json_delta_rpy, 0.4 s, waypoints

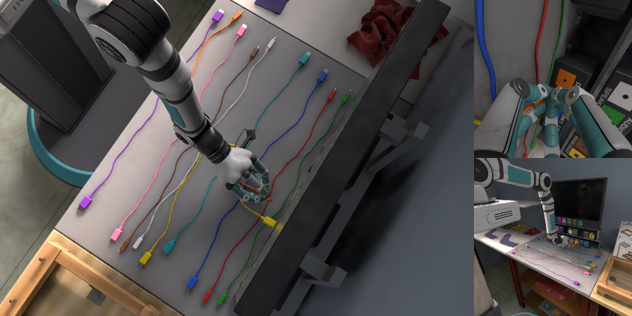R 711 -48 43, 86 -12 -49, 30 -65 69, 4, tips 0 -17 145, 1 -5 141, 5 5 144, -5 3 143, -16 -1 144. Base. Camera 748 -245 1274, -11 19 -98, 85 53 1

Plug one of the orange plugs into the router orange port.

{"arm": {"position": {"x": 10.6, "y": 1.9, "z": 2.0}, "rotation": {"roll": -0.6, "pitch": -0.9, "yaw": 0.5}, "thumb": {"thumb_x": 1.0, "thumb_y": 16.9, "thumb_z": -11.0}, "index": {"index_x": -13.0, "index_y": 9.0, "index_z": -11.0}, "middle": {"middle_x": -14.0, "middle_y": -16.0, "middle_z": -15.0}, "ring": {"ring_x": 14.0, "ring_y": -15.1, "ring_z": -15.0}, "little": {"little_x": 22.0, "little_y": -5.1, "little_z": -12.0}}, "base": {"forward": -0.4, "left": 0.0, "turn_left": 0.0}}
